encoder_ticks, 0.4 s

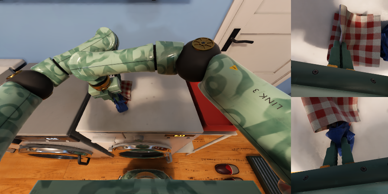R joints 106 -18 -100 70 123 -106 109, 448 144 930, 17 -11 -98, 20 -97 14, 10. L joints 87 24 -70 74 123 -128 -2, 577 149 925, -7 -2 -100, -99 9 7, 2. Torso joints 271. Base. Head 0 52. Camera 170 0 1299, 62 0 -79, 0 -100 0
3258,1840,914,2846,3446,846,3293,10,3038,2316,1249,2890,3449,594,2026,2,271,0,0,2048,2049,2636

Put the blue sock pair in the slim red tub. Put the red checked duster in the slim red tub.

3247,1833,910,2835,3436,852,3287,5,3028,2319,1252,2889,3436,602,2015,0,271,0,0,2048,2051,2636
